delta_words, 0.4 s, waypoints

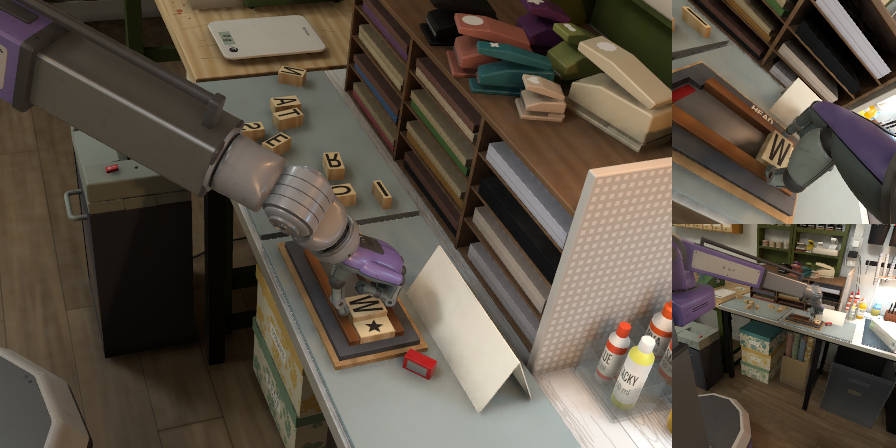R 110 811 872, 1 100 -2, 94 -1 34, 25, tips 15 15 122, 15 78 123, 7 33 76, -8 29 68, -17 30 61. Base. Camera 1613, 5 61 79, 100 -8 0

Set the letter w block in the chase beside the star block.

R up 3 open 3t500498500i500502500m500500501r500500500l501500501 B500500500
